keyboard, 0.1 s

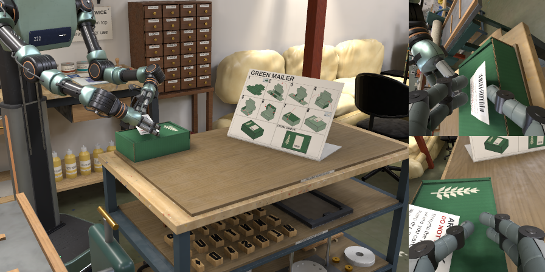R -183 524 1553, 67 57 47, 57 -1 -82, 10, tips 0 -12 145, 12 11 146, -12 19 150. L -247 497 1667, -16 48 -86, -21 84 50, 21, tips 0 20 145, 12 -19 147, -12 -19 146. Base. Camera 636, 0 33 94, 100 0 0

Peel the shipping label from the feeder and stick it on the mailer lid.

R> a3 r2 w5 z4 middle 0 -3 0 L> d3 r14 w12 x1
